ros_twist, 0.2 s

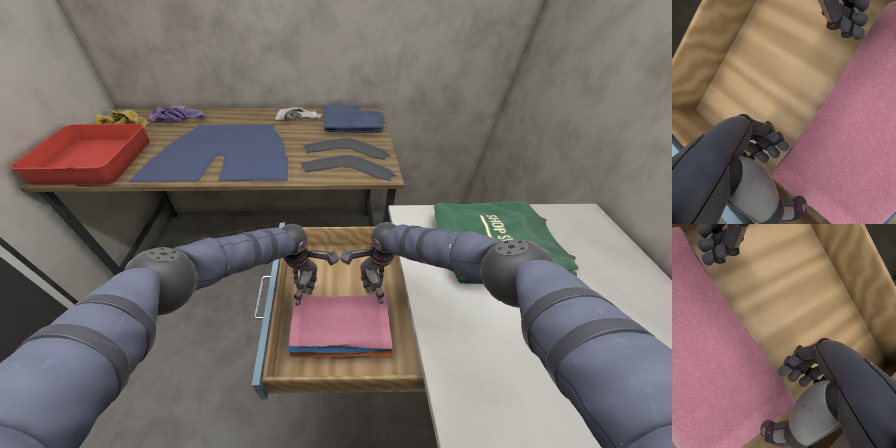R 580 -111 766, -48 -19 -86, 80 31 -51, 57, tips 15 11 125, 21 82 126, 4 82 125, -13 82 121, -28 85 109. L 577 92 764, -48 17 -86, -81 29 51, 56, tips 15 -11 124, 21 -83 125, 4 -82 125, -13 -83 121, -28 -85 109. Base. Head 0 45. Camera 131 0 1495, 71 0 -71, 0 -100 0

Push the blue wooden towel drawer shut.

right_twist: {linear: {x: 0.000, y: -0.005, z: 0.008}, angular: {x: 0.00, y: 0.00, z: 0.00}}
right_gripper: {position: 0.056}
right_thumb: {thumb_x: 0.000, thumb_y: 0.000, thumb_z: 0.000}
right_index: {index_x: 0.000, index_y: 0.000, index_z: 0.000}
right_middle: {middle_x: 0.000, middle_y: 0.000, middle_z: 0.000}
right_ring: {ring_x: 0.000, ring_y: 0.000, ring_z: 0.000}
right_little: {little_x: 0.000, little_y: 0.000, little_z: 0.000}
left_twist: {linear: {x: -0.001, y: 0.001, z: 0.008}, angular: {x: 0.00, y: 0.00, z: 0.00}}
left_gripper: {position: 0.056}
left_thumb: {thumb_x: 0.000, thumb_y: 0.000, thumb_z: 0.000}
left_index: {index_x: 0.000, index_y: 0.000, index_z: 0.000}
left_middle: {middle_x: 0.000, middle_y: 0.000, middle_z: 0.000}
left_ring: {ring_x: 0.000, ring_y: 0.000, ring_z: 0.000}
left_little: {little_x: 0.000, little_y: 0.000, little_z: 0.000}
cmd_vel: {linear: {x: 0.000, y: 0.000}, angular: {z: 0.00}}
head: {pan: 0.00, tilt: 0.00}
